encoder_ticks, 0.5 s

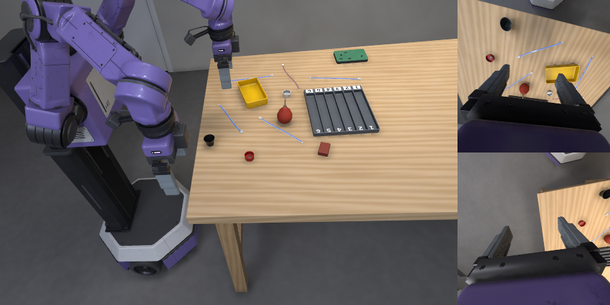R joints 159 -14 -45 95 54 -95 -17, 437 -423 234, 0 0 -100, 0 100 0, 94. L joints 143 -13 35 62 18 -97 66, 527 -30 194, 0 0 -100, 0 100 0, 94. Torso joints 653. Base. Camera 620 -821 719, -11 67 -74, 99 3 -12
3852,1884,1540,3134,2663,966,1857,94,3679,1903,2441,2758,2254,948,2801,94,653,0,0,2048

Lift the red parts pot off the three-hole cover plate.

3854,1884,1539,3137,2662,967,1854,94,3679,1901,2441,2755,2256,946,2803,94,653,59,-8,1865
